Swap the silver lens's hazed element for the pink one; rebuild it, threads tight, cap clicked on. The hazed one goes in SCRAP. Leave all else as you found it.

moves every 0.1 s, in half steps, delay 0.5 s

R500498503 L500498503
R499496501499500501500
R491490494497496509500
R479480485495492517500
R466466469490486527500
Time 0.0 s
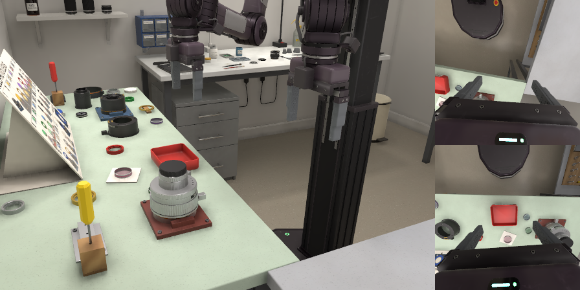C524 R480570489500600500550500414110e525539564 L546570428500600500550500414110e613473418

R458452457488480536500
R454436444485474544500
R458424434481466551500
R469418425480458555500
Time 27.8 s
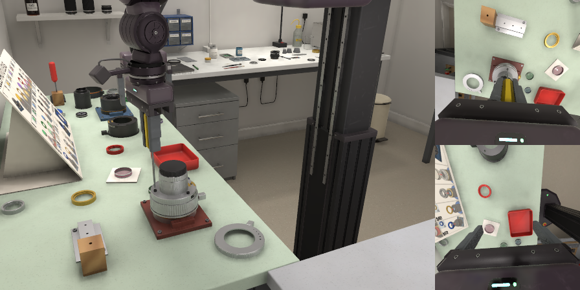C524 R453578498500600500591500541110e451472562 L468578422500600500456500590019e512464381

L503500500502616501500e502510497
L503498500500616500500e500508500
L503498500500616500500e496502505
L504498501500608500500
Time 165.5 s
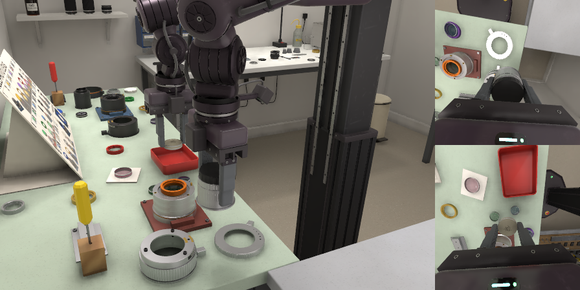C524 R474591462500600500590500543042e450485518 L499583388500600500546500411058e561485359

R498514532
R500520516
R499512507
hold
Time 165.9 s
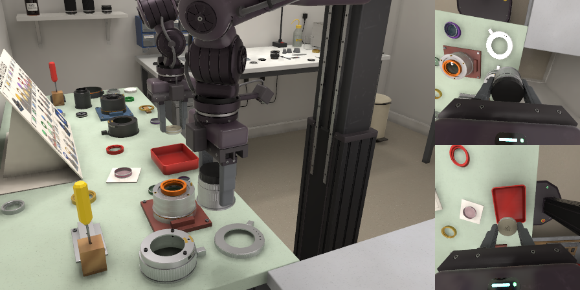C524 R472592483500600500590500544042e447482539 L499583388500600500546500411058e561485359

hold
hold
R502500501
R502504501
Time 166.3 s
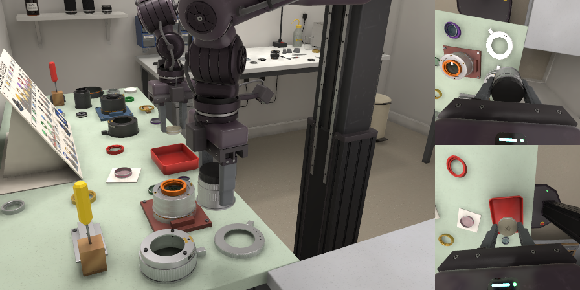C524 R471595489500600500590500545042e448482546 L499583388500600500546500411058e561485359

R503520500
R501538498
R502558497500502500500
R502568497
R503562500
R502550501
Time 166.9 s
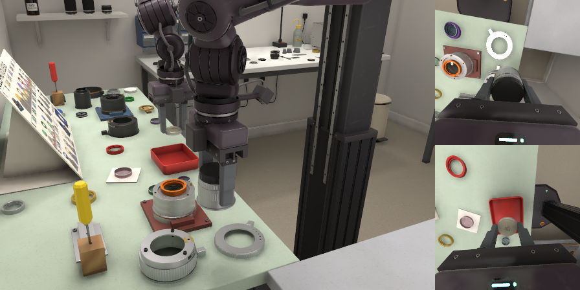C524 R471595489500600500590500545042e448483546 L499583388500600500546500411058e561485359

R502536501e510530497
R502522501e508522503
R500510503e505512504
hold
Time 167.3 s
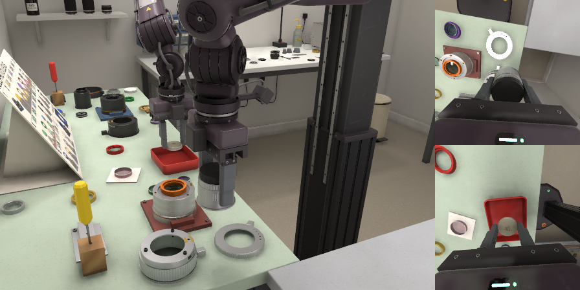C524 R471608489500600500590500544042e449490542 L499583388500600500546500411058e561485359

hold
R500500503500500500512
hold
hold
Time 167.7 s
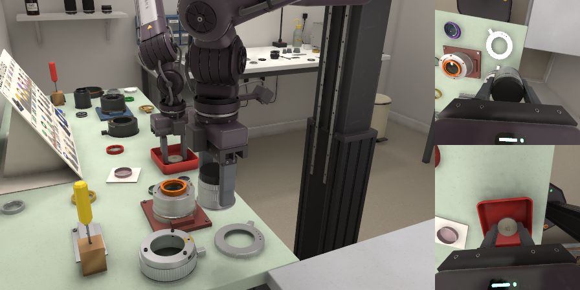C524 R471616488500600500590500544042e451497541 L499583388500600500546500411058e561485359

hold
hold
hold
R503494502
R503476502
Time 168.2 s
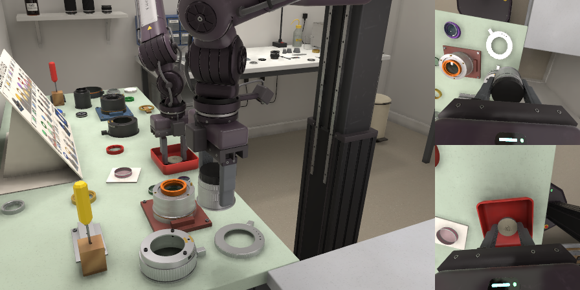C524 R471617488500600500590500544042e452497542 L499583388500600500546500411058e561485359

R502452501500500500506
R499430502
R497418500500502500500e488454516
R483422492
